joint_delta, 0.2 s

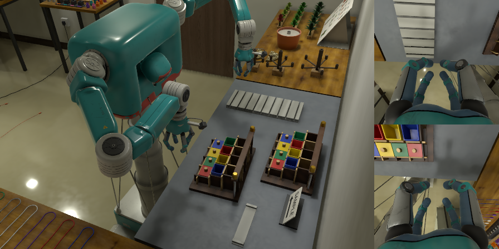R joints 57 51 -60 134 -104 100 37, 303 -189 239, -1 -3 -100, -60 -80 3, 40, tips 0 -27 123, 26 0 123, 0 27 123, -27 0 123. L joints 73 92 -91 129 -94 65 14, 325 379 229, -1 0 -100, 78 -63 -1, 23, tips 0 18 123, 18 0 123, 0 -18 123, -18 0 123. Torso joints 531. Base. Camera 784 -948 1045, -39 67 -62, 88 47 -5

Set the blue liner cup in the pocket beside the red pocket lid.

R501501501500504501500501t500500500i500500500m500500500r500500500 L500500500500500500500501t500500500i500500500m500500500r500500500 B500500500
